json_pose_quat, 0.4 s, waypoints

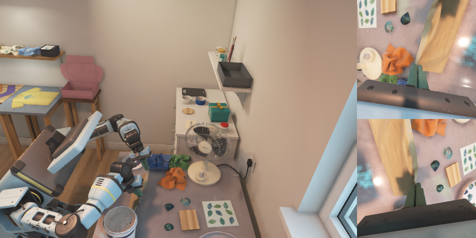R 617 -83 118, 39 14 -91, 92 0 39, 2. L 629 104 130, 39 -14 -91, -92 1 -39, 2. Base. Camera 786 -988 1129, 0 86 -52, 100 3 6
{"right": {"position": [0.617, -0.083, 0.118], "rotation": [0.093, 0.681, 0.701, 0.191], "gripper": 0.002}, "left": {"position": [0.629, 0.104, 0.130], "rotation": [0.094, -0.679, 0.703, -0.190], "gripper": 0.002}, "base": [0.000, 0.000, 0.000]}

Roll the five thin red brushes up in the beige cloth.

{"right": {"position": [0.642, -0.082, 0.098], "rotation": [0.058, 0.689, 0.705, 0.155], "gripper": 0.003}, "left": {"position": [0.659, 0.105, 0.110], "rotation": [0.059, -0.687, 0.707, -0.155], "gripper": 0.003}}
